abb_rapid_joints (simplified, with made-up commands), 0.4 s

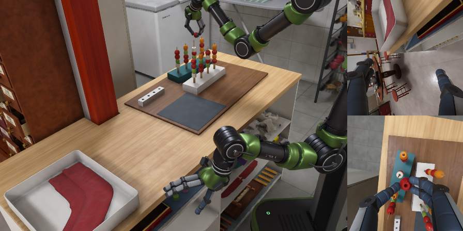R joints 47 39 93 3 -91 158, 495 -692 250, -11 -17 -98, -88 47 1, 17, tips 0 -17 145, 12 17 146, -12 17 146. L joints 15 5 113 0 -104 0, 593 352 103, 78 20 -60, -58 -15 -80, 126, tips 0 75 145, 12 -74 147, -12 -74 147. Torso joints 636. Base. Camera 581 1011 861, 3 -83 -56, -100 0 -6
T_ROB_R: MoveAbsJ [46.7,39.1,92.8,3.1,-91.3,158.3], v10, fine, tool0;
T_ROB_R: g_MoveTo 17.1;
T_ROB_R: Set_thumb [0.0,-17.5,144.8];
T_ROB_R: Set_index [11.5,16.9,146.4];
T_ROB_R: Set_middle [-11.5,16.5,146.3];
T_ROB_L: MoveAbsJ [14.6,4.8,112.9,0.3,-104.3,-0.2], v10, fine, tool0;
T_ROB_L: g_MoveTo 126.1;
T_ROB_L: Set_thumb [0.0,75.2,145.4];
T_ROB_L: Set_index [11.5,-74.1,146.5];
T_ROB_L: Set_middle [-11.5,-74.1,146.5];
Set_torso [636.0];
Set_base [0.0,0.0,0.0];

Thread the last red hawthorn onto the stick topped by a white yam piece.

T_ROB_R: MoveAbsJ [47.0,41.0,87.6,3.2,-88.0,157.9], v60, fine, tool0;
T_ROB_R: g_MoveTo 2.7;
T_ROB_R: Set_thumb [0.0,-10.4,142.5];
T_ROB_R: Set_index [11.5,10.5,144.4];
T_ROB_R: Set_middle [-11.5,10.6,144.3];
